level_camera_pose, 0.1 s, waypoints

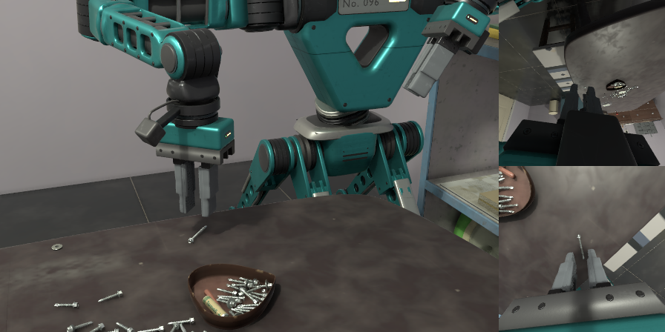R -75 355 735, 0 100 0, -93 0 37, 22. L 246 217 841, -51 84 -18, 4 -18 -98, 16. Camera 404, 0 38 93, 100 1 0
R481589434500600500407500537022 L561554460449584482504482402016

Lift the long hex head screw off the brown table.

R481595434501600500407500536022 L562554460449584483503481402016
